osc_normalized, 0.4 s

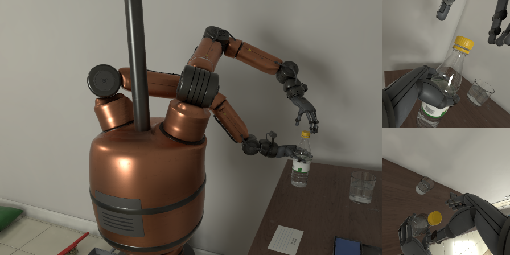R 356 -469 238, 0 0 -100, -64 -77 0, 81, tips 12 -8 104, 18 84 106, 3 87 105, -10 87 103. L 348 -478 112, -29 -90 -34, -95 31 -1, 40, tips 14 -16 104, 18 -69 105, 4 -68 105, -11 -72 102. Camera -902 -571 617, 87 39 -30, 40 -91 -3

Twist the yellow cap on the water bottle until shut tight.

[0.006, 0.002, -0.072, -0.014, -0.001, 0.000, -0.10, 0.000, 0.013, 0.000, -0.001, -0.062, 0.002, 0.000, -0.073, 0.000, 0.001, -0.080, 0.001, -0.001, -0.003, -0.007, 0.000, 0.000, 0.000, 0.36, 0.000, 0.000, 0.000, 0.000, 0.000, 0.000, 0.000, 0.000, 0.000, 0.000, 0.000, 0.000]
